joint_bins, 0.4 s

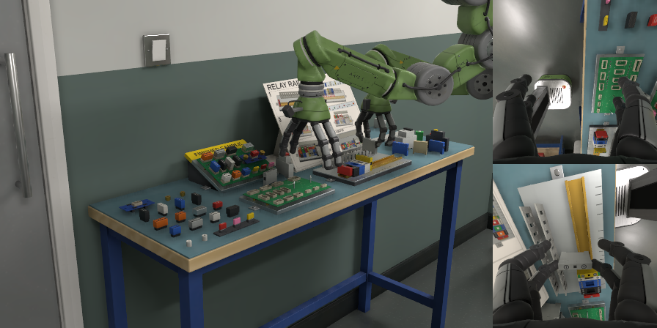R joints -36 -7 42 73 127 138 -7, 411 47 94, 0 0 -100, -99 16 0, 71, tips 18 -44 147, 18 43 147, -18 32 147, -18 -33 147. L joints 58 -24 72 65 120 148 -121, 279 519 163, 0 0 -100, 100 -4 0, 126, tips 18 74 147, 18 -74 147, -18 -74 147, -18 74 147. Torso joints 832. Base. Camera -569 1529 545, 70 -66 -29, -69 -73 -1

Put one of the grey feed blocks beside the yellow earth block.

110 141 111 120 142 107 135 143 128 128 128 128 128 128 128 128 128 128 128 128 128 127 128 128 128 128 128 255 128 128 128 128 128 128 128 128 128 128 128 128 128 128 128 128
